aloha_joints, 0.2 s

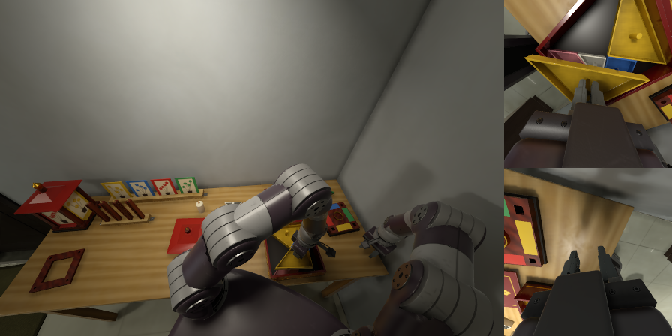R joints 19 52 25 77 0 26 19, 479 -330 86, 0 0 -100, -61 -79 0, 37. L joints -41 38 23 102 0 20 111, 329 -45 137, -4 4 -100, 94 -35 -5, 11. Torso joints 776. Base. Camera 18 28 894, 65 27 -71, 38 -92 0
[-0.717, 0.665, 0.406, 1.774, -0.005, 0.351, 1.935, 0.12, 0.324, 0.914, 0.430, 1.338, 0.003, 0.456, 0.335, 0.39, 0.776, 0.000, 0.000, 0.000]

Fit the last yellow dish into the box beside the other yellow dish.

[-0.742, 0.683, 0.425, 1.763, 0.021, 0.271, 1.944, 0.00, 0.324, 0.914, 0.429, 1.338, 0.003, 0.456, 0.334, 0.39, 0.776, 0.000, 0.000, 0.000]
